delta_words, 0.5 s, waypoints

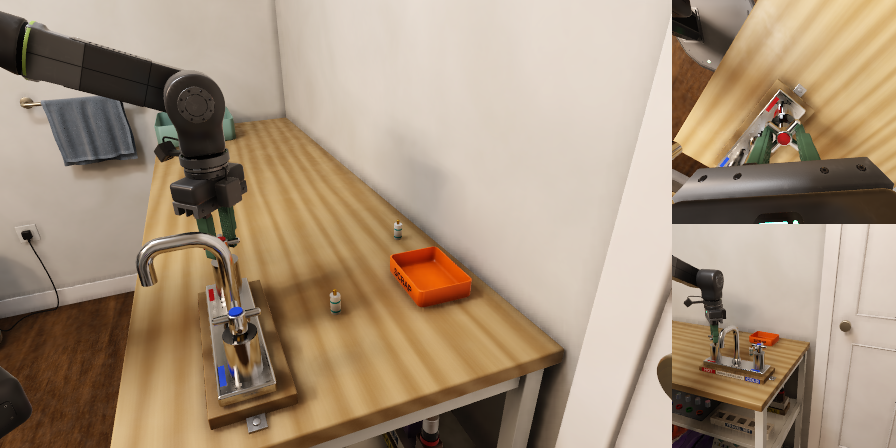R -197 316 592, 0 100 0, 44 0 90, 32. Camera 1262, -2 44 90, 100 5 0

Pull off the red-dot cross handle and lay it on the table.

R up 36 away 14 cw 1 close 31
